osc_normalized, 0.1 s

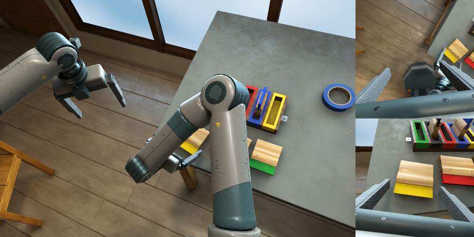R 533 -199 838, 46 -54 -70, -76 -65 0, 128. L 600 11 1111, 0 0 -100, 0 -100 0, 128. Camera 112 -230 1837, 47 3 -88, -21 -97 -14

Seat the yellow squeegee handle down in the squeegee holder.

[0.001, 0.000, -0.027, 0.000, 0.000, 0.000, -1.00, 0.000, 0.000, 0.000, 0.000, 0.000, 0.000, -1.00]
